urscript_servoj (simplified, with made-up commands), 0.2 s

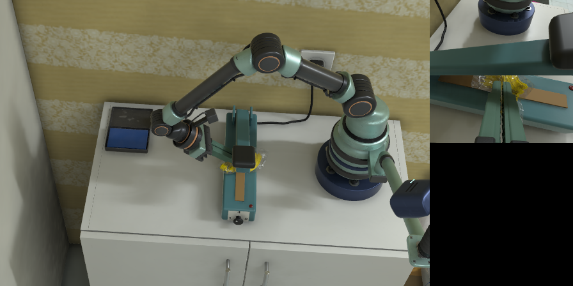R joints -7 51 87 91 0, 293 38 878, -76 -10 -65, -14 99 1, 2. Camera 355 1070 2274, 0 -61 -79, -100 -5 4
servoj([-0.1302, 0.8916, 1.5252, 1.5942, -0.0082])
rq_move(248)

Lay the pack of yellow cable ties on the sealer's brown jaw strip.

servoj([-0.1356, 0.8929, 1.5268, 1.5908, 0.0002])
rq_move(244)
